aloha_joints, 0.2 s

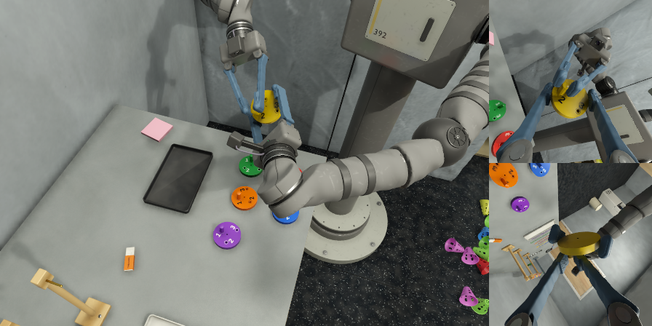R joints 56 66 -47 129 -120 50 -148, 544 -145 333, 61 67 -41, -49 73 47, 10. L joints 76 0 -66 40 -79 126 -79, 505 -134 316, -72 -68 -13, -49 37 79, 72. Camera 982 185 873, -46 -37 -80, -62 78 -1
[1.325, -0.008, -1.144, 0.692, -1.376, 2.193, -1.379, 0.58, 0.983, 1.144, -0.819, 2.249, -2.086, 0.874, -2.589, 0.08]

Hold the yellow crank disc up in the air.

[1.323, -0.007, -1.143, 0.696, -1.376, 2.189, -1.378, 0.68, 0.983, 1.145, -0.815, 2.247, -2.084, 0.871, -2.585, 0.00]
